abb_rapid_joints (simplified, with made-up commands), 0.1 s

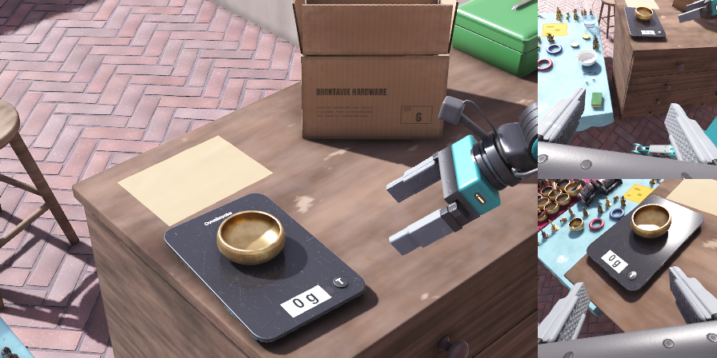R joints 99 144 -68 137 -81 63 8, 239 -498 1066, 77 -18 -61, -22 -98 1, 94. L joints 76 38 -27 130 -78 82 14, 316 43 1170, 21 -82 -53, -97 -23 -4, 94. Torso joints 132. Camera 510 353 1776, -10 -80 -59, -99 15 -4
T_ROB_R: MoveAbsJ [99.4,144.4,-67.8,137.2,-81.1,62.5,7.6], v10, fine, tool0;
T_ROB_R: g_MoveTo 94.0;
T_ROB_L: MoveAbsJ [76.3,38.2,-27.1,130.4,-77.9,82.1,14.4], v10, fine, tool0;
T_ROB_L: g_MoveTo 94.0;
Set_torso [131.7];

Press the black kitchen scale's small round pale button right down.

Stop;
